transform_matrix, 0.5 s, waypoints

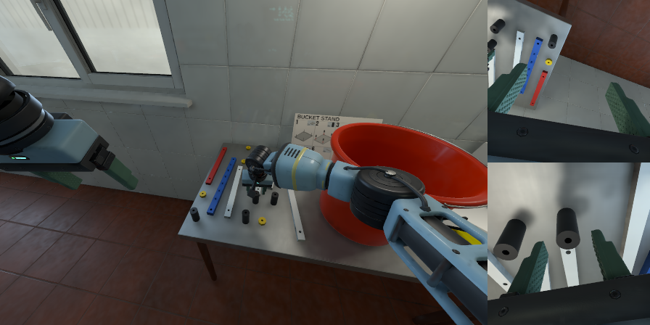R 625 -51 85, 20 -1 -98, 6 100 0, 52. L 372 247 409, 29 0 -96, 0 100 0, 92. Base. Head 0 40. Camera 178 0 614, 77 0 -64, 0 -100 0
right matrix: -0.977 0.060 0.203 0.625 0.059 0.998 -0.008 -0.051 -0.203 0.004 -0.979 0.085; gripper: 0.052
left matrix: -0.958 0.004 0.285 0.372 0.004 1.000 -0.001 0.247 -0.285 0.000 -0.958 0.409; gripper: 0.092
base: 0.000 0.000 0.000
head: 0.001 0.696

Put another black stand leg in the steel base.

right matrix: -0.977 0.060 0.206 0.636 0.059 0.998 -0.008 -0.052 -0.206 0.005 -0.979 0.041
left matrix: -0.981 0.022 0.193 0.432 0.021 1.000 -0.003 0.231 -0.193 0.001 -0.981 0.309; gripper: 0.052
